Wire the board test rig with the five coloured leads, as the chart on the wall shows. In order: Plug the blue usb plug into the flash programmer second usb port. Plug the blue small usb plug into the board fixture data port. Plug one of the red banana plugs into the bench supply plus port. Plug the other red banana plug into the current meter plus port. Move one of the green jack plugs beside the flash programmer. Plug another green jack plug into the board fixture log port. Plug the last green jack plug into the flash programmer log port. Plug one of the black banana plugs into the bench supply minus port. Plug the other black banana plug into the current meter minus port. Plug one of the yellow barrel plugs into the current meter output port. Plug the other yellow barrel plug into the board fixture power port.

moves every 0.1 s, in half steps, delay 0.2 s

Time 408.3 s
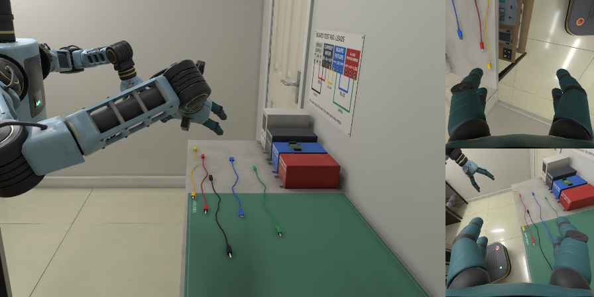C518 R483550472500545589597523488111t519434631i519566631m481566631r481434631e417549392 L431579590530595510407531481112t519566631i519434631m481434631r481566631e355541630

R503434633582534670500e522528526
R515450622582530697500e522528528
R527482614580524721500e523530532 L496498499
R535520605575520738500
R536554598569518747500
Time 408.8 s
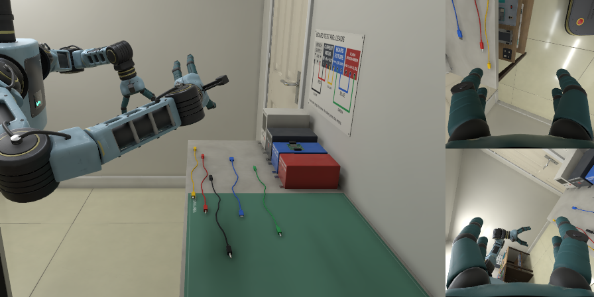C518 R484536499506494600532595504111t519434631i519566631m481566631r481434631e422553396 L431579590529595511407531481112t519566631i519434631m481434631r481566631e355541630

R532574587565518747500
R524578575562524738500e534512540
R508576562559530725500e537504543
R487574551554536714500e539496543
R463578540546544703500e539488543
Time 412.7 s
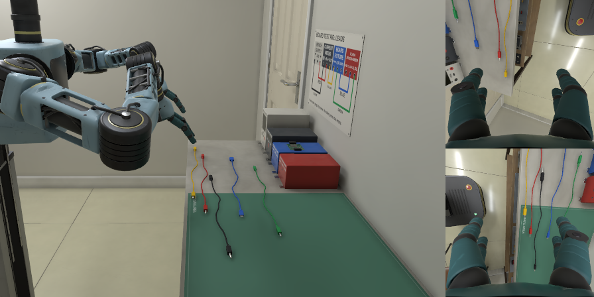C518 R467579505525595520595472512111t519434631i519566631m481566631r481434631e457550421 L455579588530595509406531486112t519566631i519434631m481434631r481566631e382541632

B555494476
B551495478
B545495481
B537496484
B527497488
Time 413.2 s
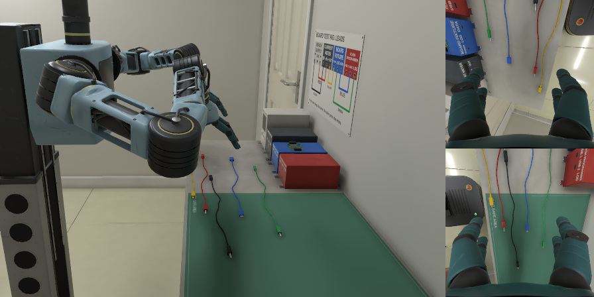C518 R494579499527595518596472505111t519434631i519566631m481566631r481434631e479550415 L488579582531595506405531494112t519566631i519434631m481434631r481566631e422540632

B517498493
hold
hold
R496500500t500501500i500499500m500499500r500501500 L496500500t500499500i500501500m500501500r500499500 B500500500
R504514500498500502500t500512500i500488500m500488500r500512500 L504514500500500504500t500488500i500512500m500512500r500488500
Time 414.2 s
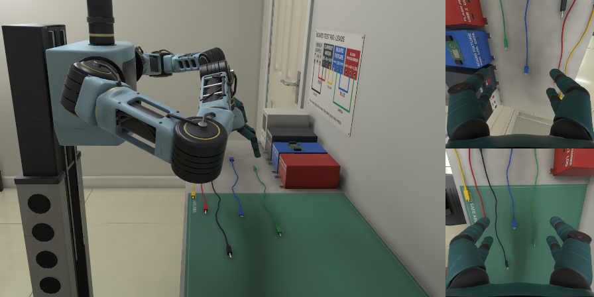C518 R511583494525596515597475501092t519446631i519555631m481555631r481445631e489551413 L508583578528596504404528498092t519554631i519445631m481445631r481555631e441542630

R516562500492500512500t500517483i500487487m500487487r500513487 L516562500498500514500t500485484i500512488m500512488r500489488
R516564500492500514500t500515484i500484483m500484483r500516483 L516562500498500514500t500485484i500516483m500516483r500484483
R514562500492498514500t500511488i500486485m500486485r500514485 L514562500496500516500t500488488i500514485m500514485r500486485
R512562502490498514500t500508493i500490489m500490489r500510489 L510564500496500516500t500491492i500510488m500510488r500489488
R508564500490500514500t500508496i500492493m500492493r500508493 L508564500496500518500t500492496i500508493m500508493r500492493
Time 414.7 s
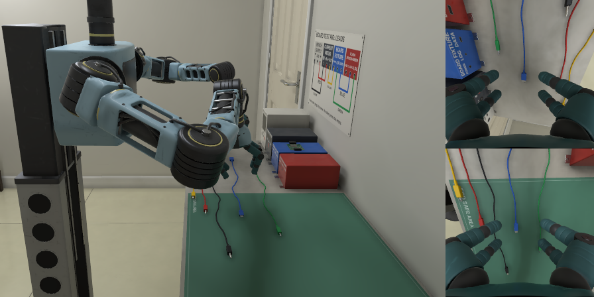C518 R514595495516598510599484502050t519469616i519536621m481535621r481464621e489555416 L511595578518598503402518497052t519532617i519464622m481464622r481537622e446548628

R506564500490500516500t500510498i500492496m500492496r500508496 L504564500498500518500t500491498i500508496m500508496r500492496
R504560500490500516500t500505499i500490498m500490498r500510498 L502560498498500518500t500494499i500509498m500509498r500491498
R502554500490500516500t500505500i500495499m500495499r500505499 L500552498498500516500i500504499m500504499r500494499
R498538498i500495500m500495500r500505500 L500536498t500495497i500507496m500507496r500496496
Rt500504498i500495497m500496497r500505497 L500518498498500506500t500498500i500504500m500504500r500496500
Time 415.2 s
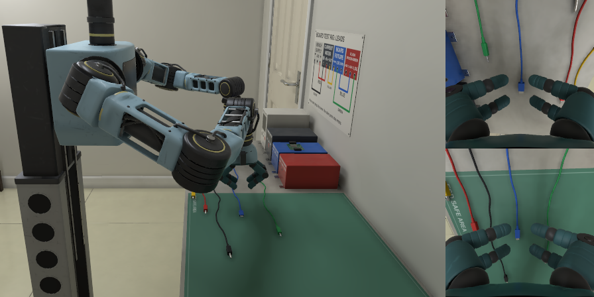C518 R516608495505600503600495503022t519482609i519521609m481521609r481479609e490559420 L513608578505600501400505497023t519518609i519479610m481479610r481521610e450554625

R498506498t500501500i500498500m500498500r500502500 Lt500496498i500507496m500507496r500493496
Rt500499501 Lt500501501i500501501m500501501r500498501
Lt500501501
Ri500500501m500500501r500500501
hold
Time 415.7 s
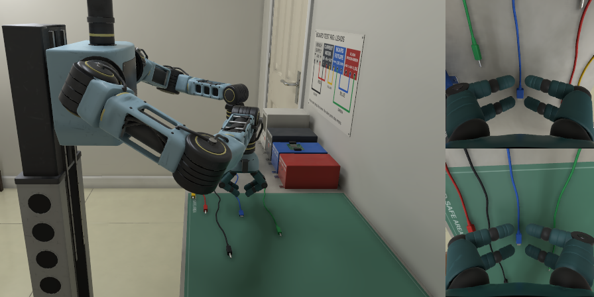C518 R516613495500600500600500503015t519485609i519516608m481516608r481484608e490561423 L513613578500600500400500497013t519515608i519486607m481486607r481514607e451556623

hold
hold
L498498498
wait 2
R496514502 L498514500
R494530504 L496530502502500500500
R494548506e496514508 L496548502
R494558506500502500500e496516510 L494556502
R494552504 L496552502
R496542502 L496540502
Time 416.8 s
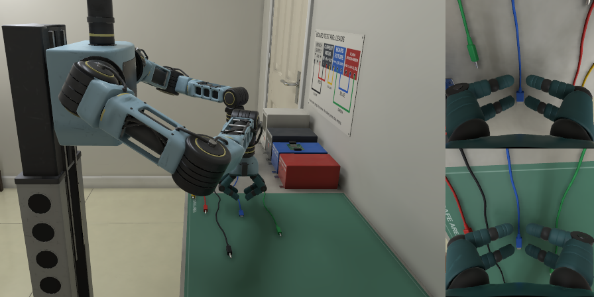C518 R515616495500600500600500503015t519484609i519516609m481516609r481484609e489562423 L513616578500600500400500497014t519515609i519485609m481485609r481515609e451557623

L498524500
R498512498
R498504498 L498504498
hold
hold
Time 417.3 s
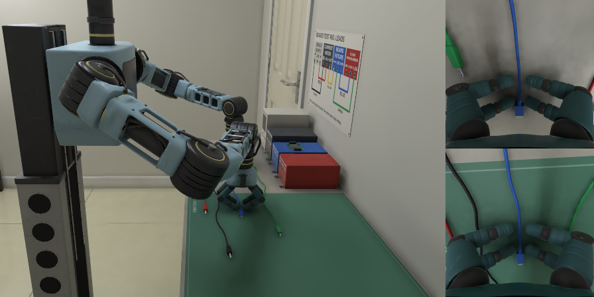C518 R515624496500600500600500502015t519484609i519516609m481516609r481484609e489564424 L513624578500600500400500497014t519515609i519485609m481485609r481515609e451559622

Rt500505500i500495500m500495500r500505500 Lt500496501i500504501m500504501r500496501
hold
Rt500505500i500495500m500495500r500505500 Lt500496500i500504500m500505500r500495500
Rt500505500i500495500m500495500r500505500 Lt500495500i500505500m500505500r500495500
Rt500505500i500495500m500495500r500505500 Lt500495500i500505500m500505500r500495500
Rt500505500i500495500m500495500r500504500 Lt500496500m500505500r500495500
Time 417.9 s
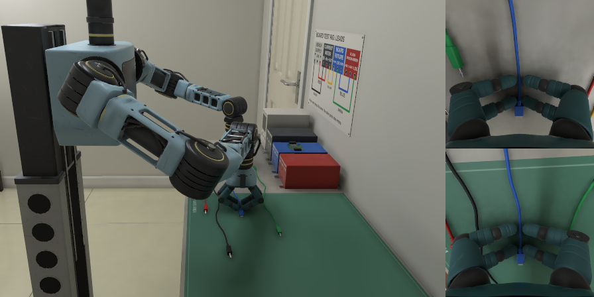C518 R515624496500600500600500502006t519489609i519511609m481511609r481489609e489564424 L513624578500600500400500497007t519511609i519488609m481488609r481512609e451559622

Ri500496501m500498501 Lt500496501i500504501m500500501r500500501
Rt500502499i500496498m500496498r500504498 Lt500495500i500505500m500499500r500501500
Rt500503498i500496497m500495497r500505497 Lt500495500i500505500
Ri500496497 Lt500495500i500505500
Lt500499499i500504499
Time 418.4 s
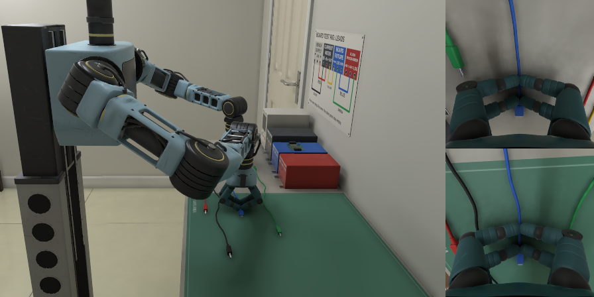C518 R515624496500600500600500502000t519494609i519507609m481507609r481493609e489564424 L513624578500600500400500497000t519506610i519493610m481491609r481509609e451559622

Lt500494495i500509493m500508495r500492495
Lt500489490i500516485m500515488r500485488
Lt500487487i500519481m500517484r500483484
Lt500487488i500518482m500515486r500485486
Li500518482m500515486r500485486
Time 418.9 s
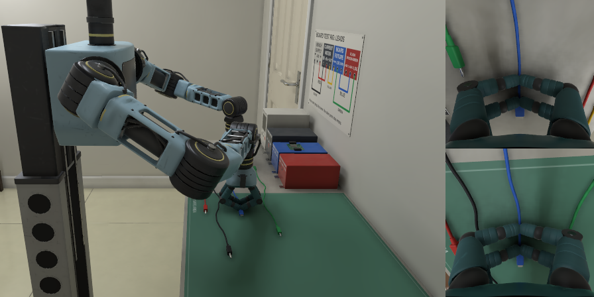C518 R515624496500600500600500502000t519494609i519507609m481506608r481494608e489564424 L513624578500600500400500497000t519505610i519493610m481494607r481506608e451559622

Li500519482m500516485r500484485
Lt500487488
Lt500486487i500519481m500517484r500483484
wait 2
R498494498 L498494500
R498482498 L498482498
R500456498500496498500 L500456496502502498500
R500434500500492496500t500503498i500495497r500504498 L500432492502506496500
R500426500502480492500i500494496m500495497r500505497 L502424482504518492500
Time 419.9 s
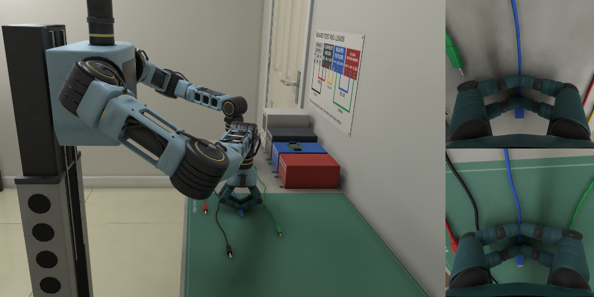C518 R515623496500600500600500502000t519494609i519507609m481506608r481494608e489564424 L513623578500600500400500497000t519505609i519494609m481494608r481506608e451559622

R502430500502470488500t500504497m500495496 L504430472504530488500
R504442502502460484500i500493495m500494496r500506496 L506442464506538484500e514484500
R506450502502456482500t500505496m500493495r500507495 L506450460506542484500
R506456502502456480500i500492494 L506456460506542482500
R506458502502456480500m500492494r500508494 L506458458506544482500
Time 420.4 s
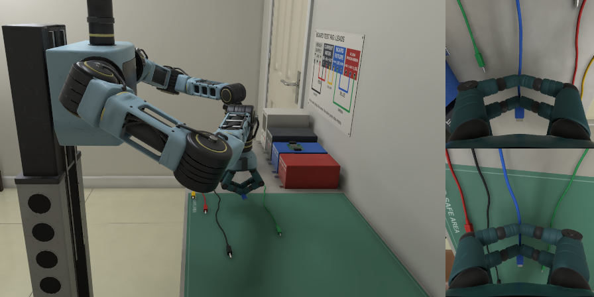C518 R516611496506600501598494516000t519494609i519506609m481506609r481494609e490559422 L514611575506600502401506510000t519505609i519494609m481494608r481506608e452556623

R506460500502454480500t500506496i500491494 L506460458506544482500
R506460500502454480500t500506495i500491493m500491493r500509493 L508462458506544484500
R506464502502454482500t500507495i500490492 L508464460506544484500
R508466502500454482500m500490492r500510492e500474482 L510468460506544486500
R510468502500452484500t500507494i500489491 L510472460506544488500
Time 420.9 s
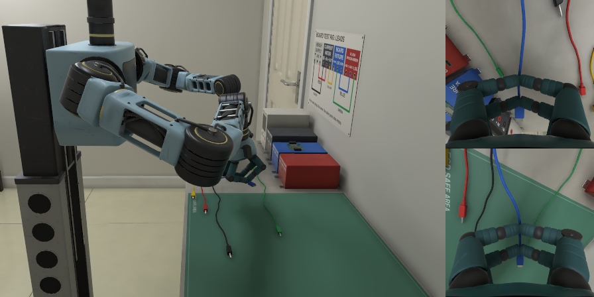C518 R517603497518598506587481545000t519494609i519506609m481506609r481494609e491555419 L515603567519598502409517539000t519505609i519494609m481494608r481506608e454554623

R510472502498452486500t500508494m500489491r500511491 L512474458506544490500
R512476502496452488500i500488490 L512478458506544492500
R512480502494452490500t500508493m500488490r500512490 L512482458506544494500
R514482502492452490500t500509493i500487489m500487489r500513489 L514486458508544498500
R514484504492452492500 L514490458508542500500
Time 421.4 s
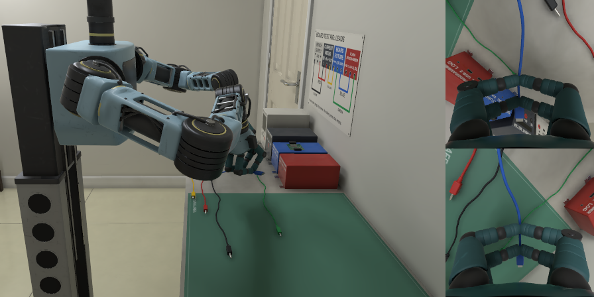C518 R520597498526596513566473570000t519495609i519506609m481506609r481494609e491551416 L518597559527596499427521565000t519505609i519494609m481494608r481506608e458554621

R516488504490452494500t500509492i500486488m500486488r500514488 L516494458508542502500
R516492504488452494500t500510492 L516500458508542504500
R518494504486454496500i500485487m500486487r500514487 L518502458508542506500
R516498504486454496500t500510491i500485486m500485486r500515486 L518506458508542508500
R518498504486454496500i500484486 L520512458508544510500
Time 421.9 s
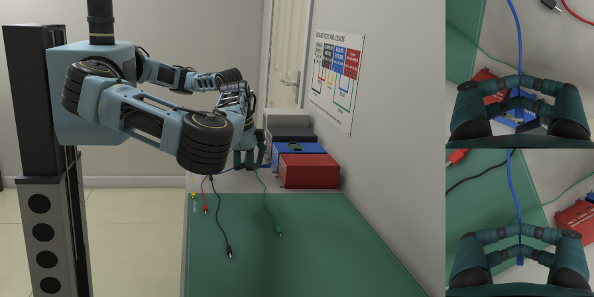C518 R523594498526595515538475589000t519495609i519506609m481506609r481495609e491548416 L521595551526596497449517584000t519505609i519494609m481494608r481506608e465555616

R518498504486454496500t500511490i500484485m500484485r500516485 L520516458508544512500
R518498504486456496500i500483485 L522526460508542516500
R516498504486458496500i500483484m500483484r500517484 L524538464508540520500
R512498502490468498500t500512489i500483483m500483483r500517483 L526558474508534526500
R506498502492480498500i500482483 L524572482508528532500
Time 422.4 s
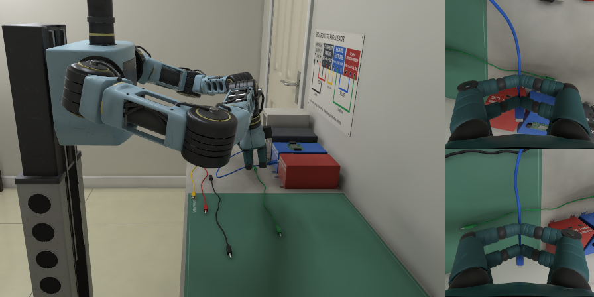C518 R527594499523596514507484598000t519495609i519506609m481506609r481495609e493546418 L525598543517598496474509596000t519505609i519494609m481494608r481506608e473556608

R502500500i500482482m500482482r500518482 L520570492506520530500
Rt500513488 L514560496504512526500
R498500500500498500500 L508538500
Li500520481
hold
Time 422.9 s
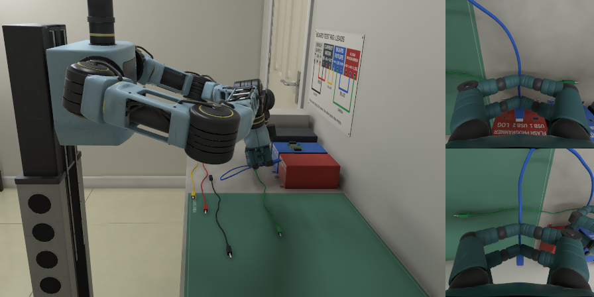C518 R529594499522597512493490599000t519495609i519506608m481506609r481495609e494545420 L529611539497600499492501600000t519505609i519494609m481494608r481506608e479558597

L498502500500502500500
L498500500
hold
hold
L510498502500500506500
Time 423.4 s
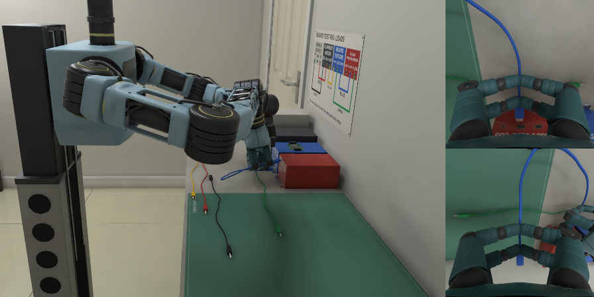C518 R529594500522597512492489599000t519495609i519506608m481506609r481495609e494545420 L530613539494600500493500600000t519505609i519494609m481494608r481506608e480559595

L520498506500500510500
L530496506500500514500
L530496506500500512500
L528494504
L524494504
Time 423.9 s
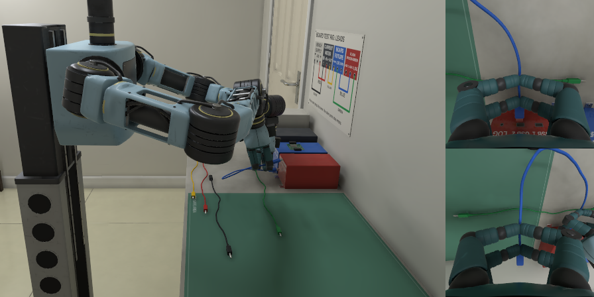C518 R529594500522597512492489599000t519495609i519506608m481506609r481495609e494545420 L533613540488599500494500600000t519505609i519494609m481494608r481506608e482558592

L522494502
R498498500 L524494502m500517483r500483483
L522496502
hold
hold
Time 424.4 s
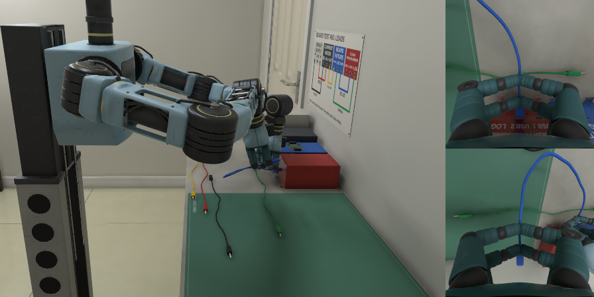C518 R528594500522597512492489599000t519495609i519506608m481506609r481495609e494545420 L537612540486599500494499600000t519505609i519494609m481494608r481506608e484557588

hold
hold
L502498500
L496498500
L494498500
hold
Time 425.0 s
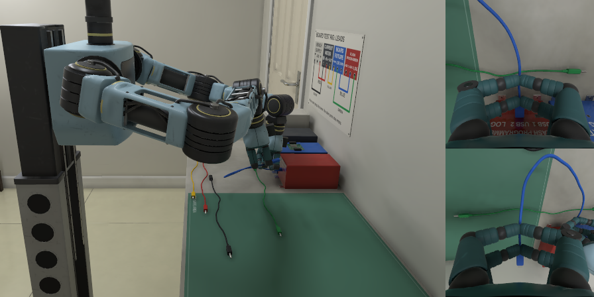C518 R528594500522597512492489599000t519495609i519506608m481506609r481495609e494545420 L537613540486599500494499600000t519505609i519494609m481494608r481506608e484557587

hold
hold
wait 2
Lt500488489i500518483m500515485r500485485
Lt500496494i500509491m500507492r500493492
Lt500506499i500497498m500496499r500504499
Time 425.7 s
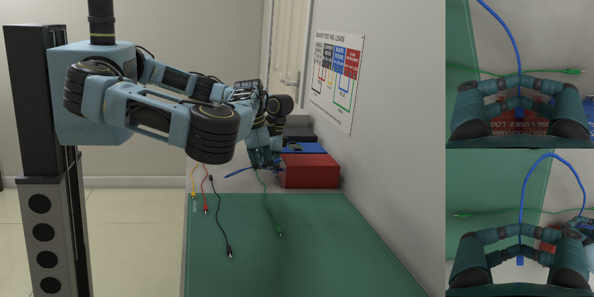C518 R529594500522597512492489599000t519495609i519506608m481506609r481495609e494545420 L537613540486599500494499600000t519505609i519494609m481494608r481506608e484557588

Lt500509500i500492500m500492501r500508501
Lt500508501i500491501m500491502r500509502
Li500494502m500494502r500506502
Lt500501500
hold
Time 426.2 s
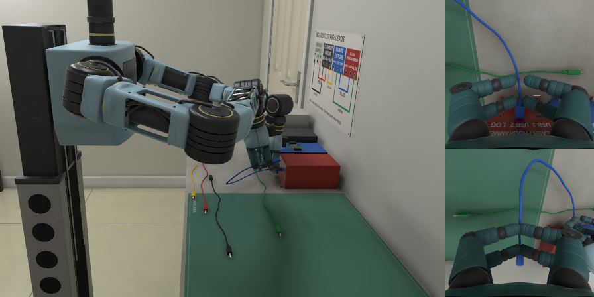C518 R529594500522597512492489599000t519495609i519506608m481506609r481495609e494545420 L537612540486599500494499600010t519514609i519487609m481487609r481513609e484557588

L496490498
L492474498
R496498500 L484452498498500496500e498482520
R492498498502500498500 L472432498498500488500e490478540
R488498498502500496500e498494492 L460428498496500478500
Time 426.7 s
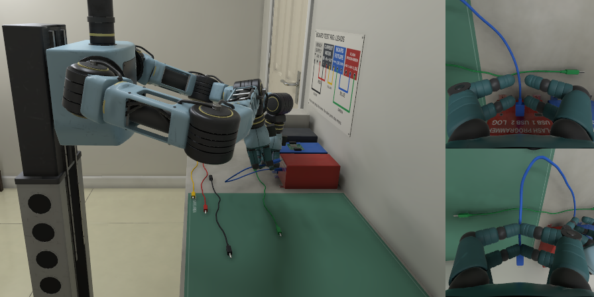C518 R529594500522597512492489599000t519495609i519506608m481506609r481495609e494545420 L536610540486599500494499600012t519514609i519486609m481486609r481514609e484557589

R482498498504502494500 L452438499496498470500
R478498498504502492500 L446452497494498462500
R476500498506502492500 L444464497494500460500
R478500498506500494500 L446470497492500458500
R478500498506500494500 L448474497492500460500
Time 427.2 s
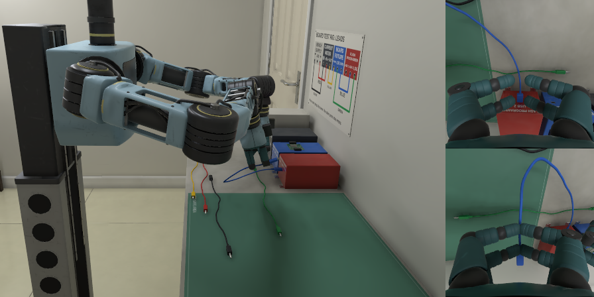C518 R526594499525596514493488599000t519495609i519506608m481506609r481495609e493544418 L529599540505600497493503600012t519514609i519486609m481486609r481514609e480554599

R482500498504500494500 L454478497494500464500
R484500498 L462484496496500470500
R488498498502500496500 L474488496496500480500
hold
L492496498
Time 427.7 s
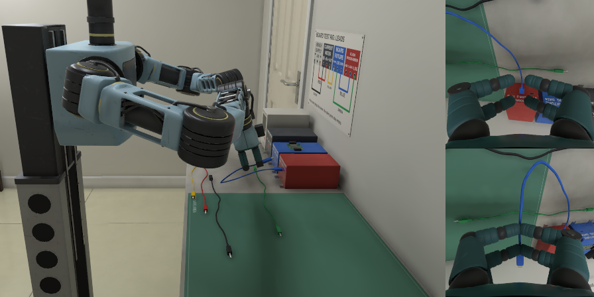C518 R523594499529594517492485599000t519495609i519506608m481506609r481495609e492545415 L521594539530595493495509599012t519514609i519486609m481486609r481514609e471554610

hold
hold
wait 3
B500505500
B500515500
B499526500
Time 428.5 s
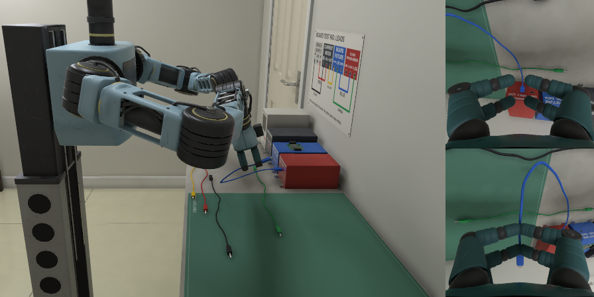C518 R522594499530594517492484598000t519495609i519506608m481506609r481495609e491545415 L520594539532594491495511599012t519514609i519486609m481486609r481514609e469554612

B499535500
B499544500
B499552499
B498558499
B498563500
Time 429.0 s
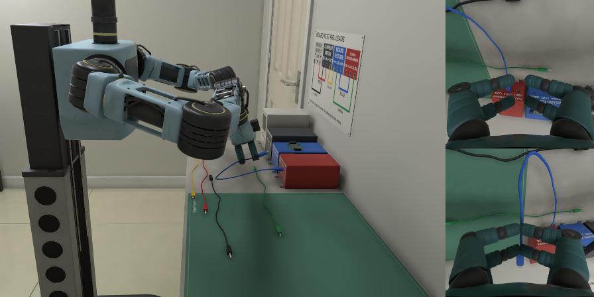C518 R521593514530594517492484598000t519495609i519506608m481506609r481495609e490545430 L519594554532594492495511599012t519514609i519486609m481486609r481514609e468554627

B498566500
B499567500
B499566500
B498564500
B498559499
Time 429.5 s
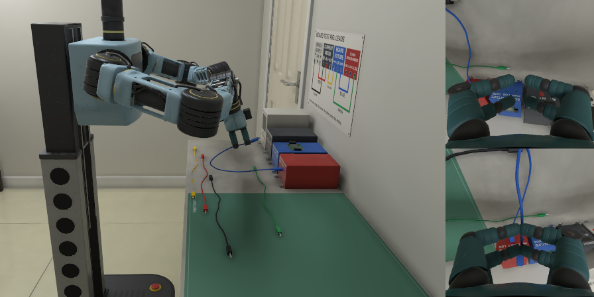C518 R518593547530594517492484598000t519495609i519506608m481506609r481495609e487545462 L516594587532594491495511599012t519514609i519486609m481486609r481514609e465554660

B499553499
B499546500
B499538500
B499529500
B500518500
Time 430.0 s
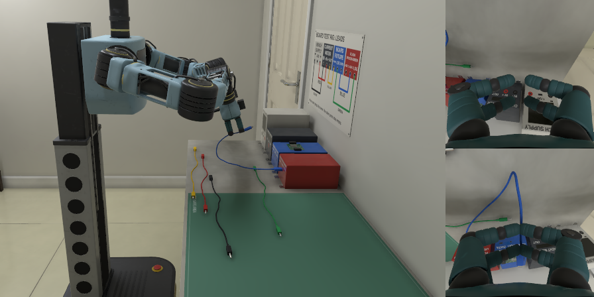C518 R516593577530594517493485599000t519495609i519506608m481506609r481495609e484545492 L513594617532594491495511599012t519514609i519486609m481486609r481514609e463554690

B500507500
hold
hold
hold
hold
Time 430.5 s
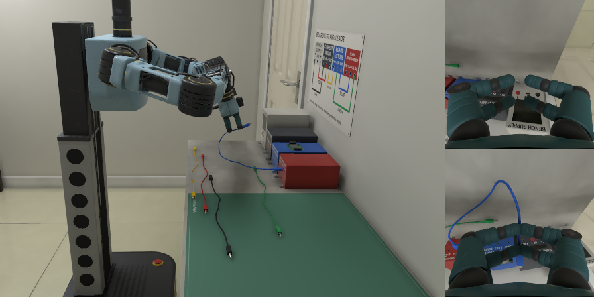C518 R515593586530594517493485599000t519495609i519506608m481506609r481495609e483545501 L512594626532594491495511599012t519514609i519486609m481486609r481514609e462554698

hold
R498500500
hold
hold
hold
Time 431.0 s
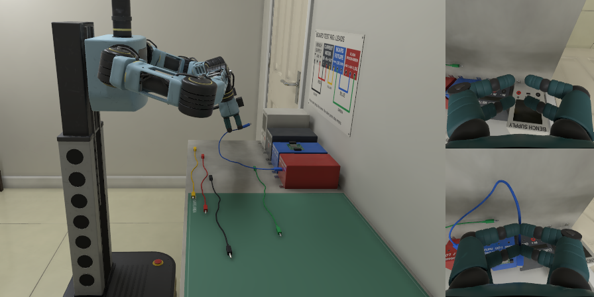C518 R515593585530594517493484599000t519495609i519506608m481506609r481495609e484545501 L512594625532594491495511599012t519514609i519486609m481486609r481514609e462554698

hold
R506500486498500502500 L498498486504500500500
R514504468494500506500 L500498468510498500500
R527508440490500510500 L501500440516498502500
R539514417486500514500 L503500420524496502500
R549522401484500520500 L503500404528496502500
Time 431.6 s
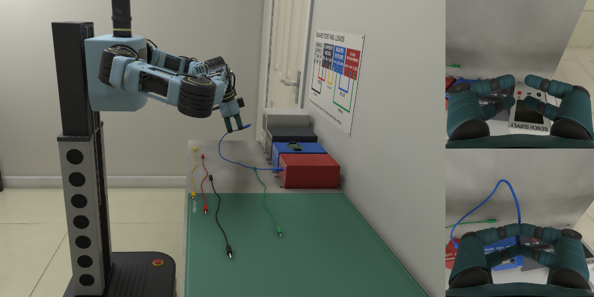C518 R516594584529594516493485599000t519495609i519506608m481506609r481495609e483545500 L512594624532594493495509599012t519514609i519486609m481486609r481514609e464554696

R551532401482498526500 L501498402528496500500e574484377
R545546419483498534500 L499498420522496500500e557476399
R537558445485498538500 L499496446516498500500e539470429
R530566472487498540500 L500498472508498500500
R524566490489498538500
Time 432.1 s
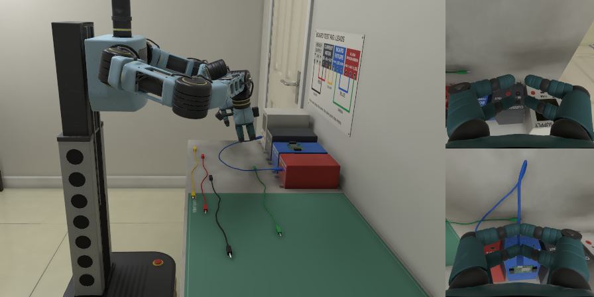C518 R524599566515599507493494600000t519495609i519506608m481506609r481495609e480544495 L513594607531595510492492599012t519514609i519486609m481486609r481514609e478554675

R516556498490500532500
R510542502494500524500
R504526502496500514500
hold
hold
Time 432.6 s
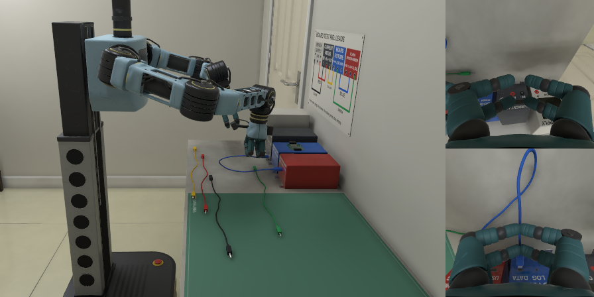C518 R529611562489599500493500600000t519495609i519506608m481506609r481495609e485548505 L513594603531594514492489599012t519514609i519486609m481486609r481514609e480551670

R498500500500500500500
hold
hold
hold
hold
